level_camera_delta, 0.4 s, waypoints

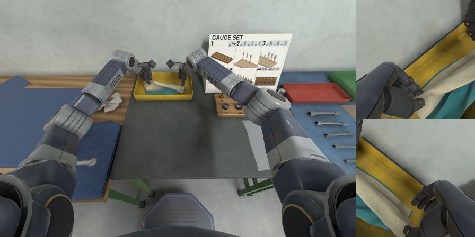R 21 503 617, -11 99 4, -14 -5 99, 40, tips 15 19 124, 21 74 126, 4 75 125, -13 74 122, -28 77 109. L -161 506 620, 10 99 4, -14 5 -99, 0, tips 16 -36 125, 22 -50 126, 3 -51 125, -13 -47 122, -28 -49 109. Base. Head 0 54. Camera 582, 0 82 58, 100 0 0

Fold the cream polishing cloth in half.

R503487498500500500499t500500500i500500500m500500500r500499500l500500500 L500500500500500500500t501480493i498512495m501505498r500500500l500500500
